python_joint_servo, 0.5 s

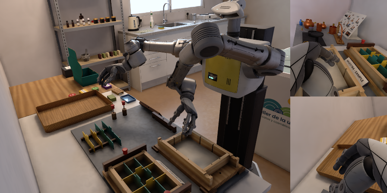R joints 59 77 -43 122 -146 92 -33, 658 -352 1023, 80 19 -57, 24 -97 0, 30, tips 15 28 134, 25 74 136, 7 74 136, -12 74 132. L joints 116 18 -115 116 -104 98 39, 518 85 899, 73 1 -68, -7 -99 -10, 103, tips 9 8 133, 26 -112 135, 7 -111 136, -11 -44 77. Torso joints 618. Base. Camera 1069 687 1449, -49 -75 -43, -82 57 -6
right.servo_j([1.022, 1.352, -0.745, 2.135, -2.547, 1.600, -0.572])
right.gripper.move(0.030)
right.move_thumb(0.015, 0.028, 0.134)
right.move_index(0.025, 0.074, 0.136)
right.move_middle(0.007, 0.074, 0.136)
right.move_ring(-0.012, 0.074, 0.132)
left.servo_j([2.028, 0.313, -2.011, 2.023, -1.819, 1.719, 0.673])
left.gripper.move(0.103)
left.move_thumb(0.009, 0.008, 0.133)
left.move_index(0.026, -0.112, 0.135)
left.move_middle(0.007, -0.111, 0.136)
left.move_ring(-0.011, -0.044, 0.077)
torso.move(0.618)
base.move(0.000, 0.000, 0.000)

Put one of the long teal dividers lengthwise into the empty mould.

left.servo_j([2.045, 0.327, -2.005, 2.016, -1.849, 1.685, 0.598])
left.gripper.move(0.088)
left.move_thumb(0.011, -0.002, 0.134)
left.move_index(0.026, -0.104, 0.136)
left.move_middle(0.007, -0.104, 0.135)
left.move_ring(-0.010, -0.044, 0.071)
